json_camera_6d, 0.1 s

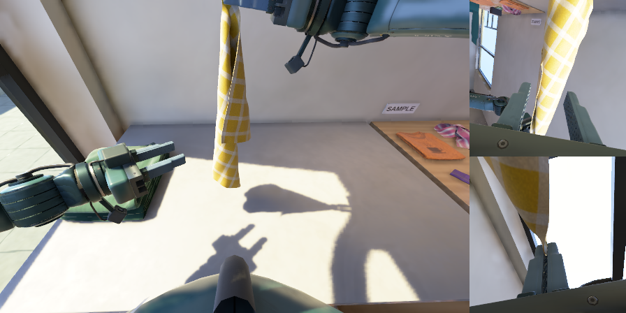R -5 -267 299, -99 -16 0, -10 65 -75, 2. L -128 -6 374, 78 -34 52, -62 -52 59, 43. Base. Head 0 41. Camera 1338, 0 -75 -66
{"right": {"position": [-0.005, -0.267, 0.299], "rotation": [-0.125, 0.740, 0.661, -0.103, 0.653, -0.751], "gripper": 0.002}, "left": {"position": [-0.128, -0.006, 0.374], "rotation": [-0.073, 0.783, 0.618, -0.618, -0.522, 0.588], "gripper": 0.043}, "base": [0.000, 0.000, 0.000], "head": [-0.001, 0.722]}

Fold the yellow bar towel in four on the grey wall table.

{"right": {"position": [-0.005, -0.267, 0.299], "rotation": [-0.125, 0.740, 0.661, -0.103, 0.653, -0.751], "gripper": 0.003}, "left": {"position": [-0.107, -0.012, 0.383], "rotation": [-0.072, 0.783, 0.618, -0.627, -0.517, 0.583], "gripper": 0.040}, "base": [0.000, 0.000, 0.000], "head": [-0.001, 0.723]}
